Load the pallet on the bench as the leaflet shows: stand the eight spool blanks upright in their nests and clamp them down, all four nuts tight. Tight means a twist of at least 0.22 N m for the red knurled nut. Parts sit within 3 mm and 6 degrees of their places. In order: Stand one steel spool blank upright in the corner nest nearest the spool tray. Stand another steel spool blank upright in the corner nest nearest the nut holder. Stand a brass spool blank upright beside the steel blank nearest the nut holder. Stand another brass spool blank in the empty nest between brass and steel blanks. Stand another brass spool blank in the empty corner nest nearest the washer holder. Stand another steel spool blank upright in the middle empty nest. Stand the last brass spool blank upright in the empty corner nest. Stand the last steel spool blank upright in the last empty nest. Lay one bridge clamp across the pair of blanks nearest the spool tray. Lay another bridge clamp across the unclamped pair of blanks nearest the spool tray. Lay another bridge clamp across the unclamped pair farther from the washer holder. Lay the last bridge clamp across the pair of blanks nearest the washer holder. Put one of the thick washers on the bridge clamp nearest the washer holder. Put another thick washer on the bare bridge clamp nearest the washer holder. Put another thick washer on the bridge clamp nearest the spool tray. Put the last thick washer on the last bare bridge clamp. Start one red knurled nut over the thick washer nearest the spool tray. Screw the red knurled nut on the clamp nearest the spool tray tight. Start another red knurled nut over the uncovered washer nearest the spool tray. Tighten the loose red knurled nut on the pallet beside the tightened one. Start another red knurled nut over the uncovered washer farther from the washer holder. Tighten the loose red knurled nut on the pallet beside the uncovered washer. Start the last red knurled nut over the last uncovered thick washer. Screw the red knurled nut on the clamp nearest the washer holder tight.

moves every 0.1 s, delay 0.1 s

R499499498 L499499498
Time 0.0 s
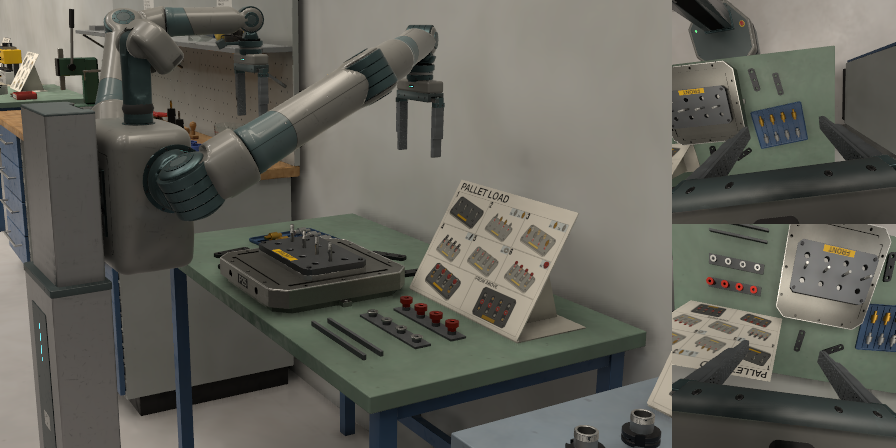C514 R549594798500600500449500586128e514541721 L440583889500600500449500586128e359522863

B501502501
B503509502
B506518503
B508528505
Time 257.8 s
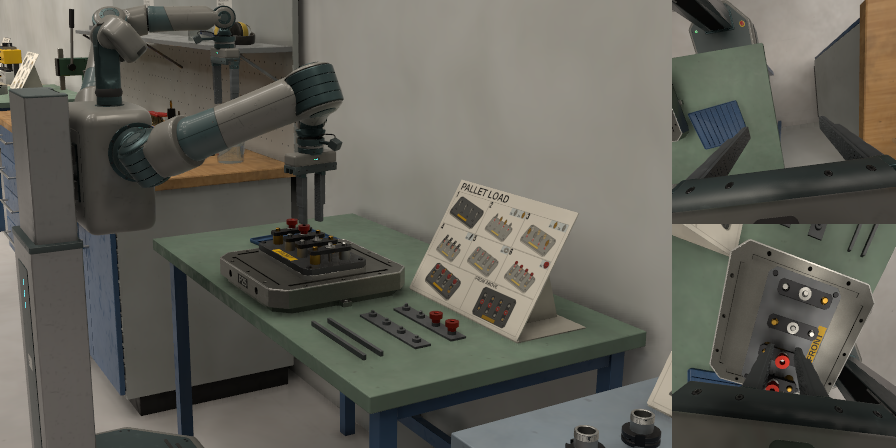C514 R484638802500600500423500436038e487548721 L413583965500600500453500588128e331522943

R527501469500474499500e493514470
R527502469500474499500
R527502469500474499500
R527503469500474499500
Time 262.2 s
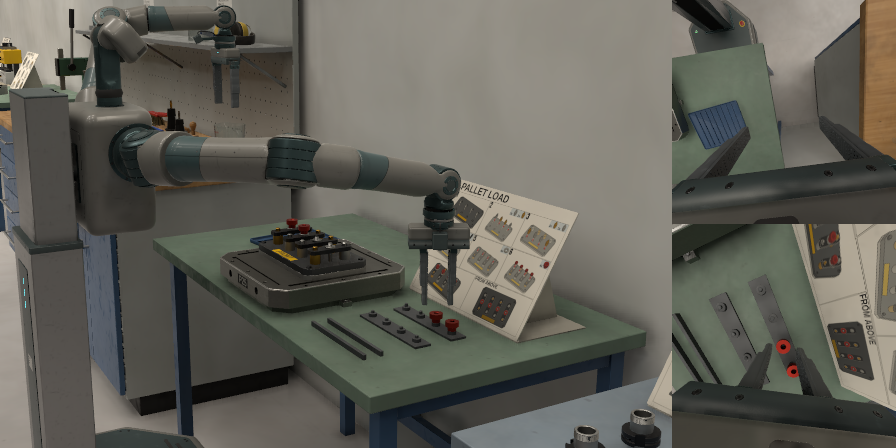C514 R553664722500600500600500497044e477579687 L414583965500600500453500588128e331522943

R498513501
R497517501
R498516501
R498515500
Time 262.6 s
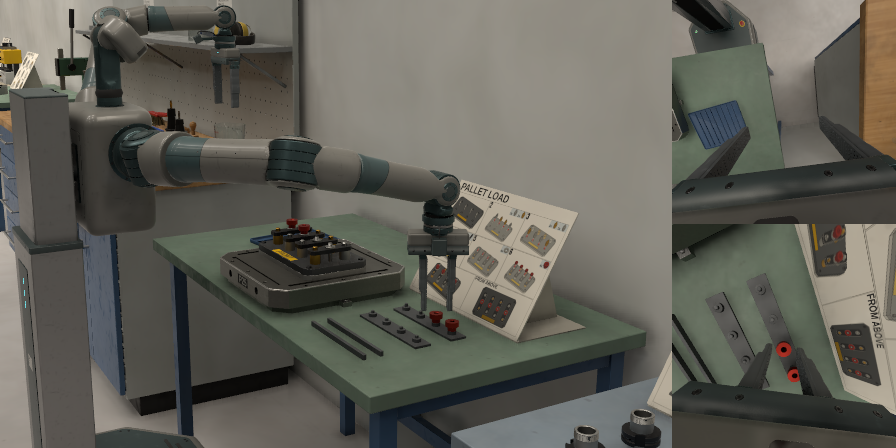C514 R553668722500600500600500497044e477580688 L414583965500600500453500588128e331522943

R499513500
R499509500
hold
hold
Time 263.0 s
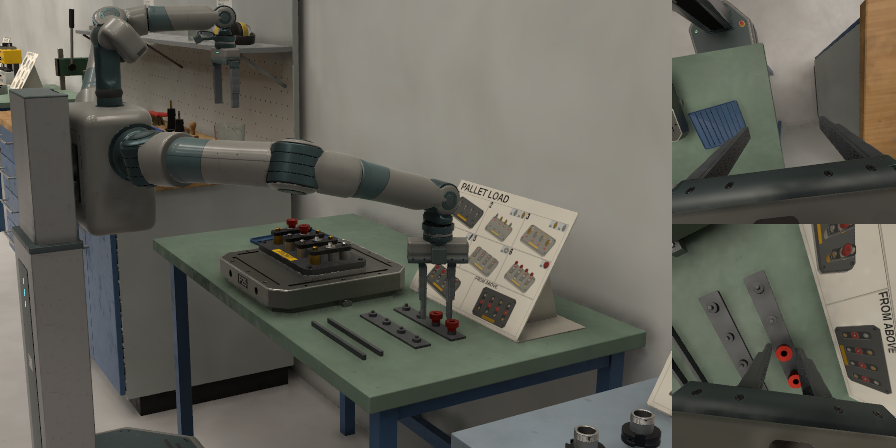C514 R553673723500600500600500497044e478582688 L414583965500600500453500588128e331522943

hold
R498499500500500500460
R498499500500500500460
R499499500500500500470
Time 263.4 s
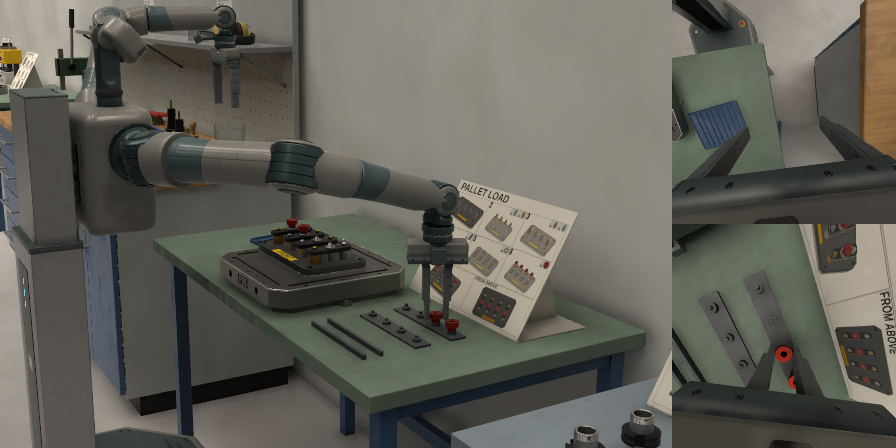C514 R553673723500600500600500497029e478582688 L414583965500600500453500588128e331522943

R499499500
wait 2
R498488501500498500500
R495476504500495500500
R487466512500488500500e495487495
R478463520499482500500
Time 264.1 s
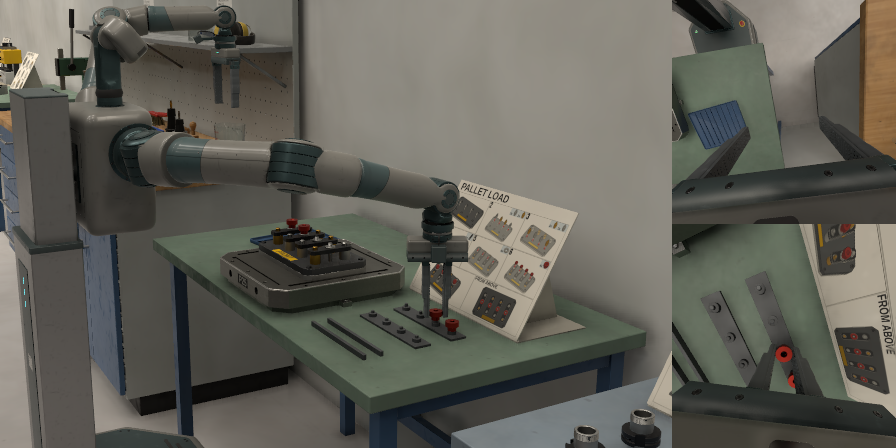C514 R552671723500600501600500499029e477581688 L414583965500600500453500588128e331522943

R470465529499478500500
R466468534500476501500
R463471536500475501500
R461473537500475501500
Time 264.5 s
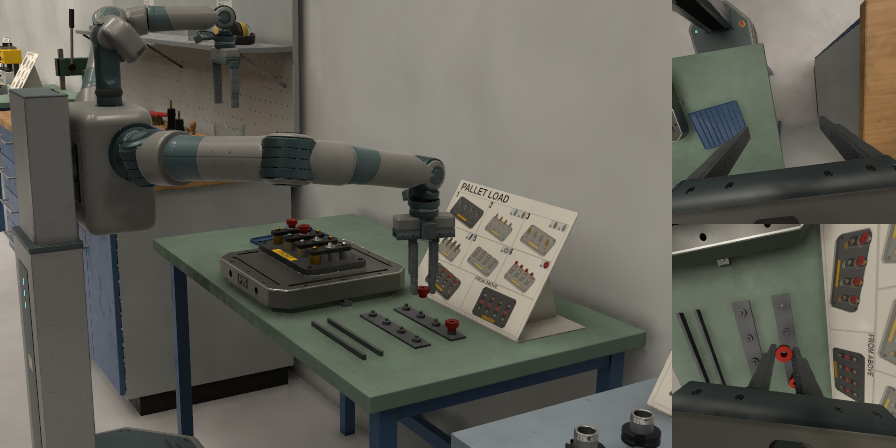C514 R545659731501600500598499520029e474577685 L413583965500600500453500588128e331522943

R461474539500475501500
R460476539500475501500e500490502
R460477540500475501500e502488505
R459479540500475501500e503488506
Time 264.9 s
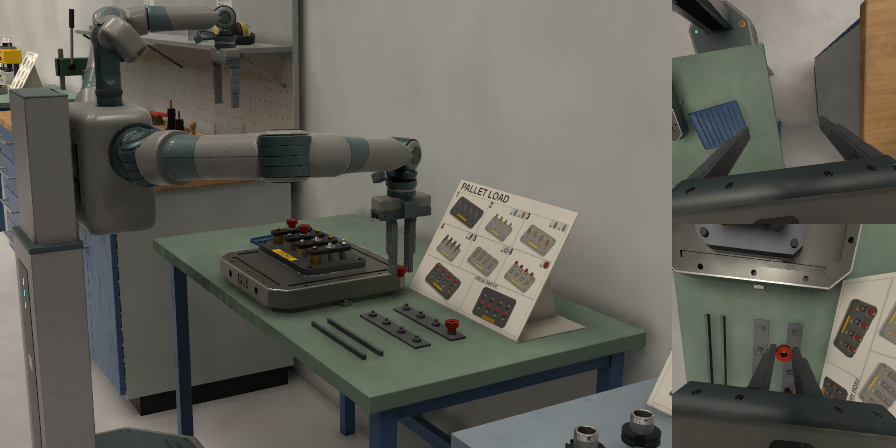C514 R533651744500600500588500547029e473575683 L414583965500600500453500588128e331522943

R459480540500475501500e505487509
R459481540501475501500
R459481540501474501500
R459482540500474500500
